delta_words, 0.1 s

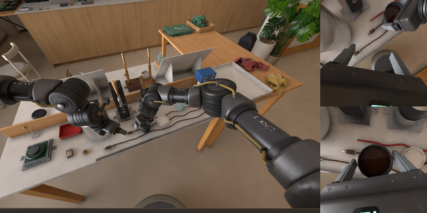R -96 653 432, -24 94 26, 73 0 68, 94. L -208 541 320, 15 94 31, 91 0 -43, 91. Base. Head 0 50. Camera 734, 0 77 64, 100 0 0

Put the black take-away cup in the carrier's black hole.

R right 1 close 3 L right 0 E501500
